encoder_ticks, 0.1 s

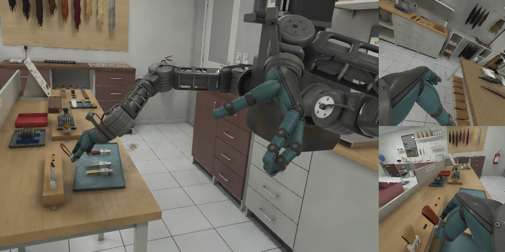R joints 91 26 -108 84 45 -93 166, 681 -197 100, 61 0 -80, 2 -100 1, 14, tips 15 25 124, 15 64 125, 7 45 64, -10 43 57. L joints 17 99 11 131 -114 101 -16, 453 456 380, 81 1 -59, 25 -91 33, 96, tips 15 12 123, 21 -106 124, 4 -106 125, -13 -107 122. Torso joints 540. Base. Camera 692 826 512, -36 -89 -28, -93 36 8
3082,2341,821,3008,2560,993,3938,14,15,25,124,15,64,125,7,45,64,-10,43,57,2240,3177,2173,3542,756,3201,1864,96,15,12,123,21,-106,124,4,-106,125,-13,-107,122,540,0,0,2048

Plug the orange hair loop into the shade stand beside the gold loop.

3047,2349,837,2999,2435,1015,4001,0,16,32,123,16,58,124,7,44,64,-10,43,57,2233,3193,2187,3534,773,3196,1863,96,15,12,123,21,-106,124,4,-106,125,-13,-107,122,533,0,0,2048
